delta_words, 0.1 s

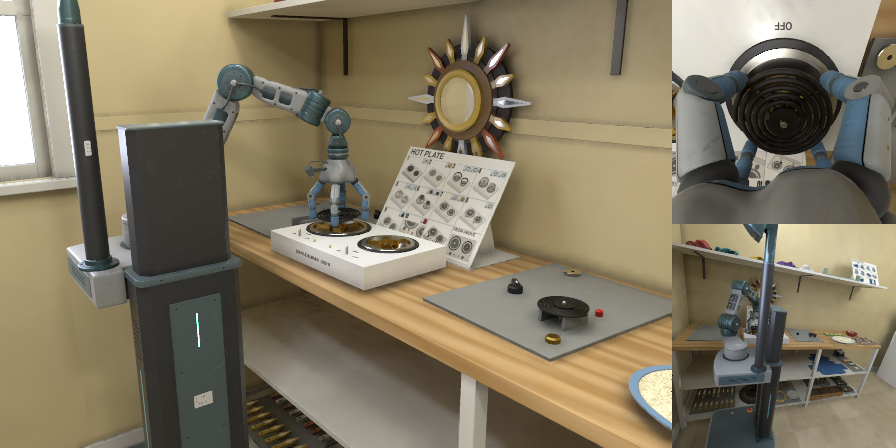R 2 399 1659, 0 100 0, 15 0 99, 126, tips 0 -72 158, 72 0 158, 0 73 158, -73 0 158. Base. Camera 505, 0 25 97, 100 2 0

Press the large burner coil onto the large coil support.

R down 4 close 15t500516500i473500500m500474500r526500500 B500500500
